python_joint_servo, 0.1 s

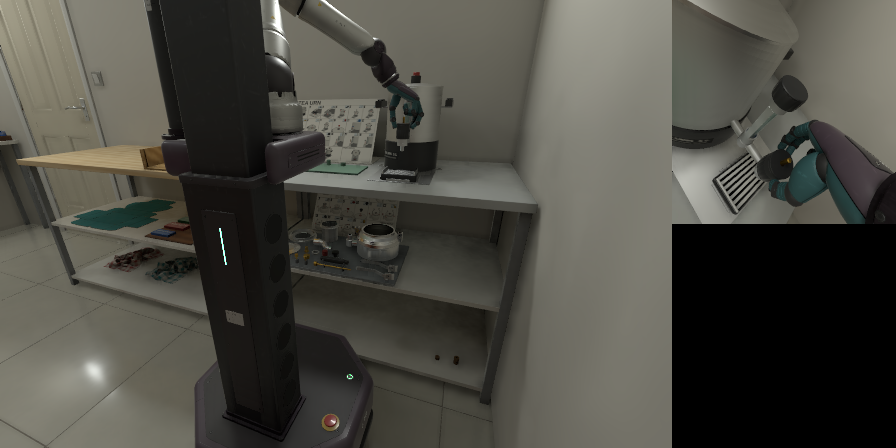R joints -30 40 -66 109 26 26 24, 491 -230 965, -1 2 -100, 40 -92 -2, 43, tips 14 18 124, 24 76 125, 6 76 126, -9 40 65, -21 39 59. Torso joints 663. Base. Camera -598 -420 1044, 86 35 -37, 37 -93 -2
arm.servo_j([-0.515, 0.695, -1.151, 1.895, 0.457, 0.461, 0.421])
arm.gripper.move(0.043)
arm.move_thumb(0.014, 0.018, 0.124)
arm.move_index(0.024, 0.076, 0.125)
arm.move_middle(0.006, 0.076, 0.126)
arm.move_ring(-0.009, 0.040, 0.065)
arm.move_little(-0.021, 0.039, 0.059)
torso.move(0.663)
base.move(0.000, 0.000, 0.000)

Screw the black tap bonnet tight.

arm.servo_j([-0.177, 0.436, -0.760, 1.968, 0.500, 0.249, -0.145])
arm.move_thumb(0.015, 0.017, 0.124)
arm.move_index(0.024, 0.075, 0.125)
arm.move_middle(0.006, 0.076, 0.125)
